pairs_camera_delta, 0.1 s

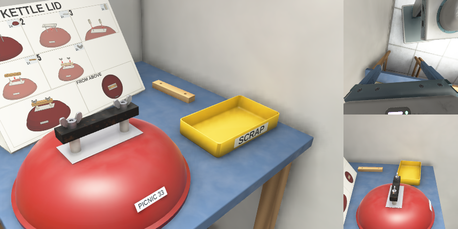R 320 0 380, -2 87 49, -50 42 -76, 110. Base. Camera 408, 2 -87 -49

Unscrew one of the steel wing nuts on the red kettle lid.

grip=-40
